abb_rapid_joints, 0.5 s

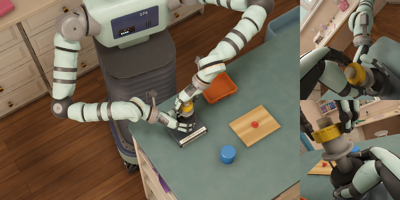R joints 45 35 -49 109 -147 37 -105, 471 64 96, -15 89 -42, 99 17 0, 62, tips 13 3 104, 18 77 105, 3 79 105. L joints 104 61 -87 106 128 -53 -4, 472 61 189, 0 2 -100, -22 98 1, 52, tips 13 -7 104, 18 -72 105, 3 -72 105. Torso joints 242. Camera 1239 -250 1565, -52 12 -85, 34 94 -7
T_ROB_R: MoveAbsJ [45.1,34.9,-48.6,108.7,-146.9,37.1,-105.2], vmax, fine, tool0;
T_ROB_R: g_MoveTo 62.5;
T_ROB_R: Set_thumb [12.6,2.8,104.3];
T_ROB_R: Set_index [17.5,76.9,105.2];
T_ROB_R: Set_middle [2.9,78.8,105.4];
T_ROB_L: MoveAbsJ [103.6,61.4,-87.0,105.9,128.4,-53.2,-4.2], vmax, fine, tool0;
T_ROB_L: g_MoveTo 52.0;
T_ROB_L: Set_thumb [12.5,-7.0,104.3];
T_ROB_L: Set_index [18.1,-71.5,105.1];
T_ROB_L: Set_middle [3.4,-71.7,105.4];
Set_torso [241.9];

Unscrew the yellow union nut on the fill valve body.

T_ROB_R: MoveAbsJ [45.5,35.2,-48.8,108.5,-145.9,36.6,-105.6], vmax, fine, tool0;
T_ROB_R: g_MoveTo 48.0;
T_ROB_R: Set_thumb [15.7,53.8,88.3];
T_ROB_R: Set_index [16.6,41.3,99.3];
T_ROB_R: Set_middle [3.2,58.9,103.0];
T_ROB_L: MoveAbsJ [95.9,52.8,-76.4,89.9,152.9,-80.5,-37.2], vmax, fine, tool0;
T_ROB_L: g_MoveTo 38.0;
T_ROB_L: Set_thumb [12.6,-14.6,104.4];
T_ROB_L: Set_index [18.1,-63.4,105.2];
T_ROB_L: Set_middle [3.4,-63.5,105.5];
